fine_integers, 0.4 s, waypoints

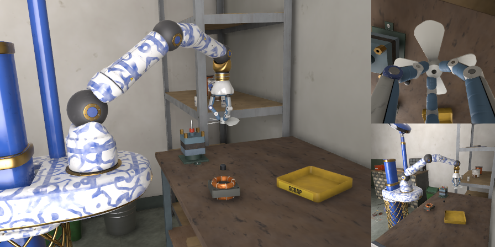R 567 285 153, -1 -1 -100, 96 -29 -1, 20, tips 0 -16 146, 16 10 146, -17 7 145. Base. Camera 117 -959 420, 22 95 -21, 97 -24 -5
56740,28483,15323,25224,18694,-203,1953,0,-1633,14554,1566,1037,14566,-1693,664,14549,0,0,0

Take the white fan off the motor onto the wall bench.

59361,29090,7101,27066,15930,-50,513,0,363,13455,-1012,-592,12685,1117,-425,12750,-3,0,0
